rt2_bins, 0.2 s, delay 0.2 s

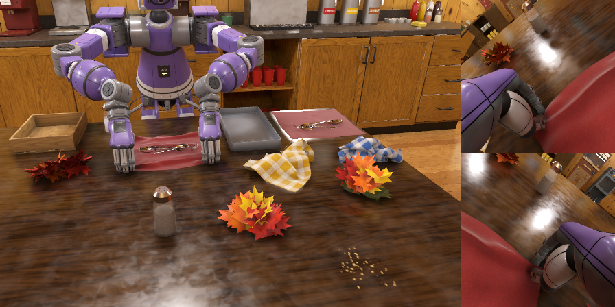R 703 -111 762, 1 0 -100, 100 7 1, 2, tips 16 43 121, 21 58 123, 4 62 123, -12 60 122. L 691 116 763, 1 0 -100, -100 5 -1, 3, tips 16 -42 121, 21 -58 123, 4 -62 124, -13 -61 122. Base. Camera 1669 21 1258, -89 15 -44, 17 99 0

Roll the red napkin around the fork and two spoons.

0 128 128 128 128 128 128 223 128 126 129 128 128 128 128 128 128 128 128 128 128 128 128 128 128 128 221 128 127 128 128 130 129 128 129 129 128 129 128 128 128 128
